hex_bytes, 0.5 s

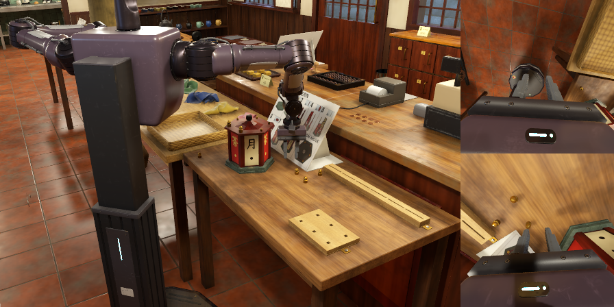R 220 735 1586, -1 100 -1, -100 -1 4, 32. L -535 531 1773, 1 100 0, 83 0 55, 36. Base. Camera 826, -1 41 91, 100 4 0

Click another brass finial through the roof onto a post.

7CF6C69887FF7EF924B4D800800800800800800ACA800800800
